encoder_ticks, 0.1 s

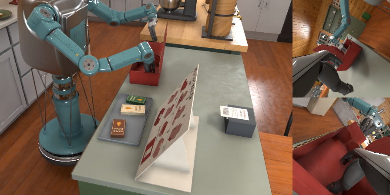R joints 58 11 -39 71 64 -78 -62, 572 -35 17, 18 2 -98, -5 100 1, 79, tips 19 -2 124, 20 93 125, 4 92 125. L joints 36 45 -7 91 99 -78 -79, 532 284 109, 39 -30 -87, -6 94 -35, 74, tips 15 -4 124, 21 -93 126, 4 -93 125. Torso joints 261. Base. Camera 796 -1318 739, -15 82 -56, 98 21 4
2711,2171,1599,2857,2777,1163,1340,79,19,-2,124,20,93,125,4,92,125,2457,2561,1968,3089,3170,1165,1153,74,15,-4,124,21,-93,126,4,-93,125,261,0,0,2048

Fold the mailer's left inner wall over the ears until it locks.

2703,2169,1600,2836,2783,1174,1313,62,12,8,125,22,92,125,4,91,125,2402,2517,1990,3065,3183,1211,1084,75,15,-2,125,21,-92,125,4,-92,125,260,0,0,2048
